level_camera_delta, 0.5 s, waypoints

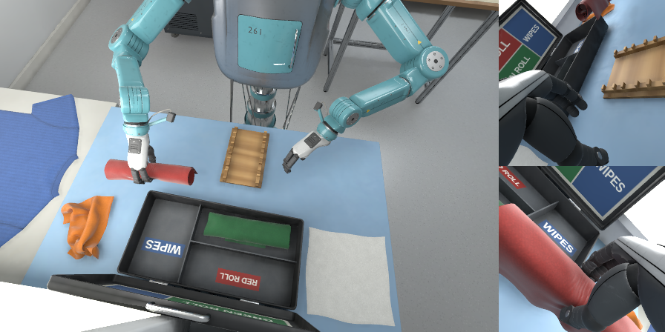R -279 701 343, 0 100 -2, -14 -2 -99, 36, tips 15 19 124, 22 70 125, 4 71 126. L 177 737 402, -11 99 -8, 79 14 60, 60, tips 15 -9 124, 22 -84 126, 4 -84 125. Base. Camera 1683, 3 89 46, 100 -3 0

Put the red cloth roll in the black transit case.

R501495501500500500485t503536488i499477492m500487495 L501500501500500500500t500500500i500500500m500499500 B503514502
